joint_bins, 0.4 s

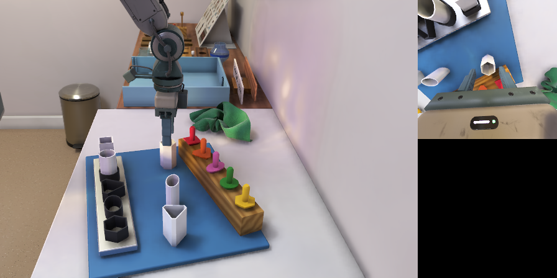R joints -12 45 -12 105 16 33 6, 561 27 104, -1 0 -100, 27 96 0, 53. Torso joints 570. Base. Camera 427 -801 552, 24 84 -48, 97 -26 3

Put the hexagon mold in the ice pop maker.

132 144 133 125 131 115 125 123 128 128 128 128
